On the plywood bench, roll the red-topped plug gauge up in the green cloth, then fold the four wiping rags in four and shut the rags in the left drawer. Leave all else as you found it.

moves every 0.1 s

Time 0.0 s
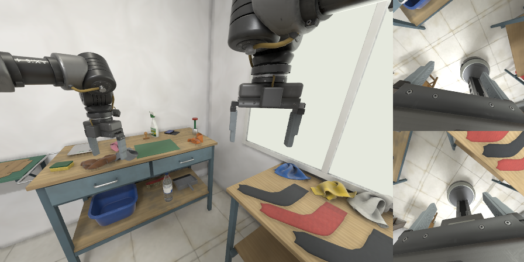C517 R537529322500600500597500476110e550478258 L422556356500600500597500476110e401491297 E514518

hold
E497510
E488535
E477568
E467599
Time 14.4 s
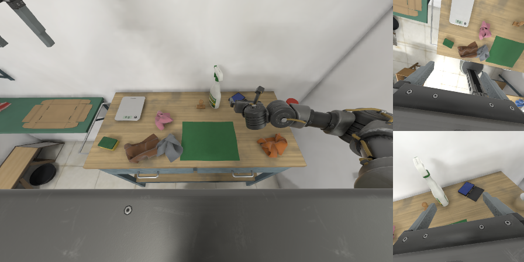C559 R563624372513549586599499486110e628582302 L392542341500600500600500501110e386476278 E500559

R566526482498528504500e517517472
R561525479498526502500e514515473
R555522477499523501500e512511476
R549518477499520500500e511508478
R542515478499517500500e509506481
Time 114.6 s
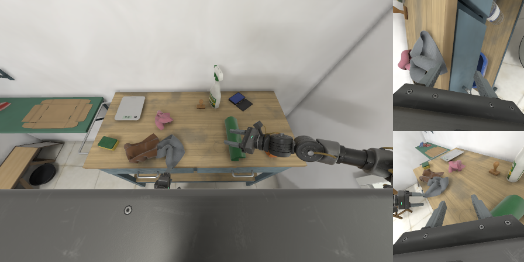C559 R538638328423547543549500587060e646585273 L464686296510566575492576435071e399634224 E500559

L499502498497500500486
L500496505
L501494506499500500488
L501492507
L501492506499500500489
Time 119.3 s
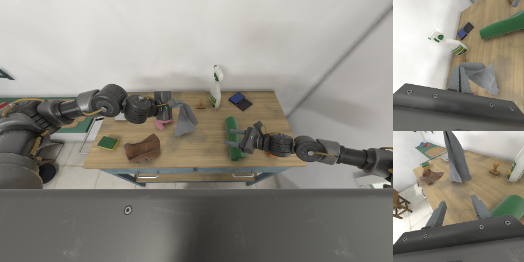C559 R538638328423547543549500587060e646585273 L482610358556553563500576435001e378577309 E500559

L506460515500502498500
L506463513
L505468511
L504476508e505476510
L502483505
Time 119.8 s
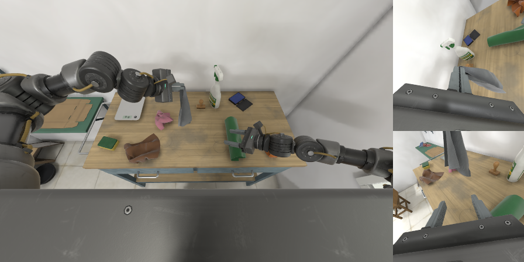C559 R538638328423547543549500587060e646585273 L485593364558553562501576435001e382562316 E500559

L501491502
hold
hold
hold
hold
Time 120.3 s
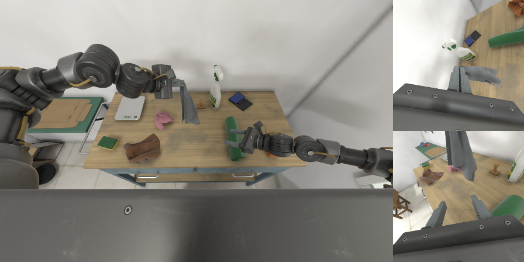C559 R538638328423547543549500587060e646585273 L485590364558553562501576435001e382560317 E500559

hold
hold
hold
hold
hold
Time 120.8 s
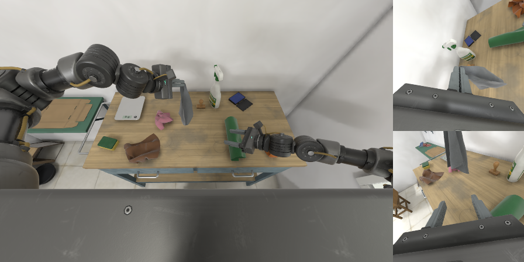C559 R538638328423547543549500587060e646585273 L485590364558553562501576435001e382560317 E500559

hold
hold
hold
hold
hold
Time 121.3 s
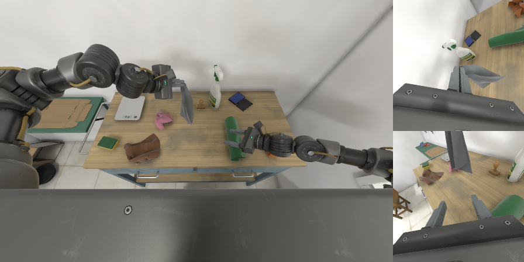C559 R538638328423547543549500587060e646585273 L485590364558553562501576435001e382560317 E500559

hold
hold
hold
hold
hold
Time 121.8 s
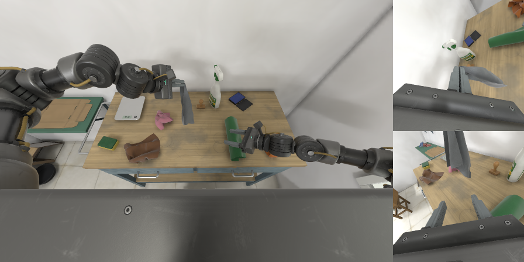C559 R538638328423547543549500587060e646585273 L485590364558553562501576435001e382560317 E500559

hold
hold
hold
hold
hold
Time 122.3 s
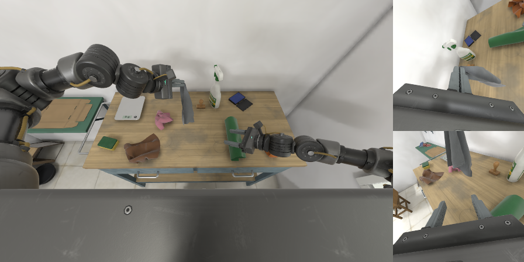C559 R538638328423547543549500587060e646585273 L485590364558553562501576435001e382560317 E500559

hold
hold
hold
hold
hold
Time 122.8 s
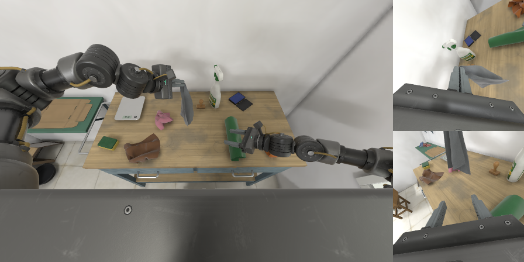C559 R538638328423547543549500587060e646585273 L485590364558553562501576435001e382560317 E500559

hold
hold
hold
hold
hold
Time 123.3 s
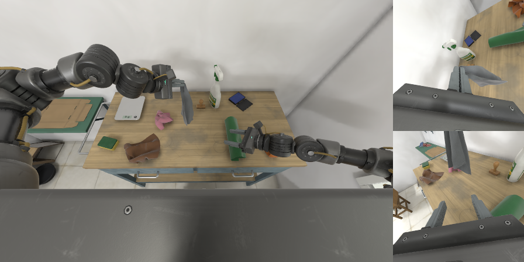C559 R538638328423547543549500587060e646585273 L485590364558553562501576435001e382560317 E500559

hold
hold
hold
hold
hold
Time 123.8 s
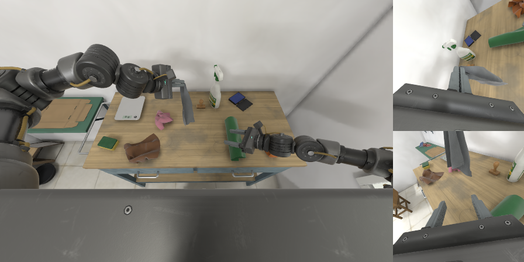C559 R538638328423547543549500587060e646585273 L485590364558553562501576435001e382560317 E500559

hold
hold
hold
hold
hold
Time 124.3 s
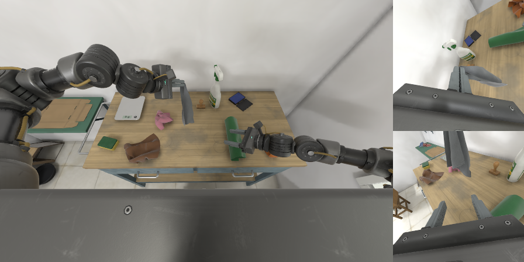C559 R538638328423547543549500587060e646585273 L485590364558553562501576435001e382560317 E500559

hold
hold
hold
hold
hold
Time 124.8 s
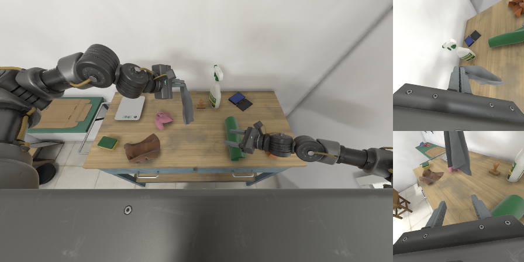C559 R538638328423547543549500587060e646585273 L485590364558553562501576435001e382560317 E500559

hold
hold
hold
hold
hold
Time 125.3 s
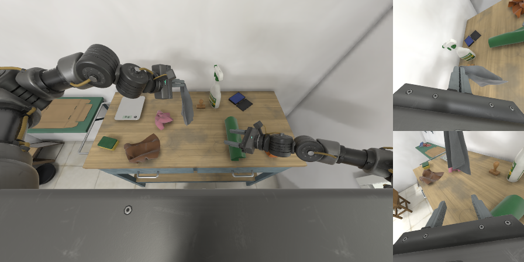C559 R538638328423547543549500587060e646585273 L485590364558553562501576435001e382560317 E500559

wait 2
R499499501500499501500 L500499500500502500500
R498498503500498502500 L500499500500503500500
R496496507501496503500 L500498499500506500500
R495495510501495504496 L500498499500508499500
R493494512501493505500 L499497499500511499500
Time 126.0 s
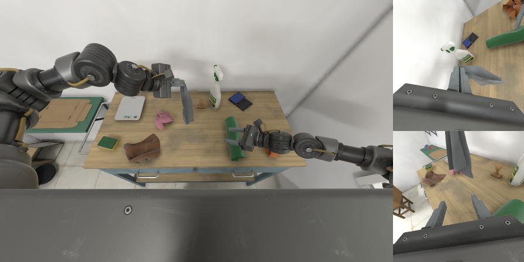C559 R536637330420545541546501589060e645585275 L486590364561553559497576435001e380560315 E500559

R492494513501491506500 L499496499500513499500
R491494515502491507500 L499495499500514500500
R491495515502491508496 L499496499500514500500
R490495514502491507500 L500496498500514500500
R490496513502492507500 L500496498500514500500
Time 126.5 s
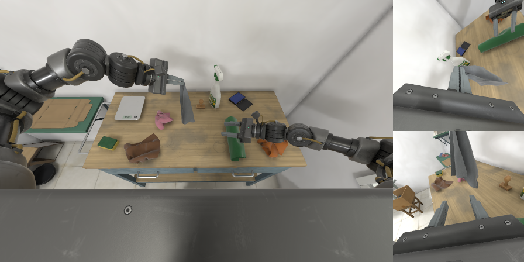C559 R532634337410533528530503595052e641587282 L485588364574552542481576438001e377561312 E500559

R489497513502492507500 L500496498500514500500
R490498513501492506496 L500497498500514500500
R489498513501492506500 L500497498500514500500
R489500512501492506500 L500496499500514500500
R489501512502492506500 L500496499500514500500
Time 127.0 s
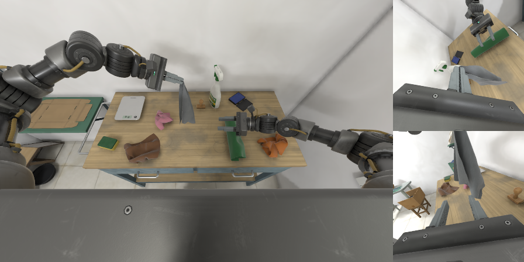C559 R527633343404523516518503598048e634590289 L485586363581552525468576443001e377559313 E500559

R488502512502493506496 L500496498500514500500
R488503511501493506500 L500497498500514500500
R487505511501493505500 L500496498500514500500
R487506511501493505500 L500496498500514500500
R487506511501494505497 L500497498500514500500
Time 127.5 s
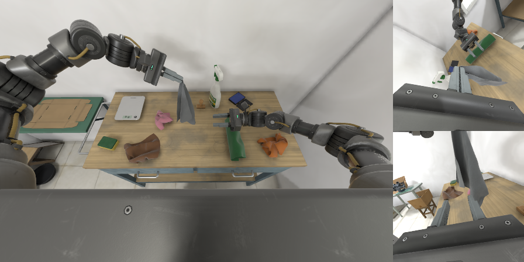C559 R520635350401512503503502600044e623595298 L485584362585552502454576454001e381556316 E500559

R488506509501494505500 L500497499500512500500
R489506507501495504500 L500498499500510500500
R492504504501497502500 L500498499500507500500
R495503503501498501500 L500498499500505500500
hold
